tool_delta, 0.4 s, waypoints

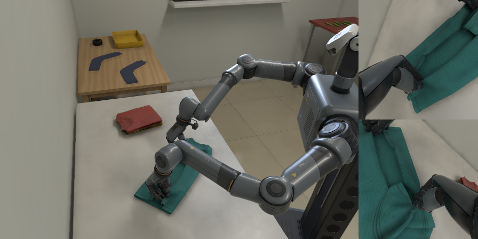R 19 855 971, 31 95 6, -93 32 -16, 0, tips 16 38 124, 24 50 125, 6 50 125, -13 48 121. L -41 865 717, 31 93 -19, 80 -37 -47, 0, tips 17 -37 124, 24 -51 125, 6 -49 125, -13 -48 121. Base. Camera 1671, 1 58 81, 100 -2 0

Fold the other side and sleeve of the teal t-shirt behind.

R500502497500500500500t501499498i501507500m500508500r498513501 L501498497t500501498i500494500m500490500r499489500 B500500500
